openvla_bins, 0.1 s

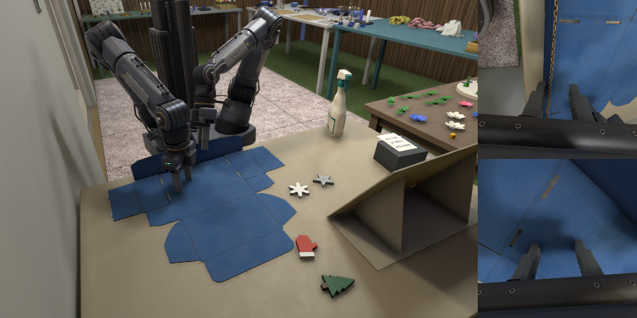R -167 71 882, 2 83 55, 35 -52 78, 49. L -119 -45 957, -7 99 14, 43 16 -89, 32. Base. Camera 1186, -2 -83 -55

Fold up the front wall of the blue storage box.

128 128 128 128 128 128 117 128 137 133 134 126 131 73 128 128 128
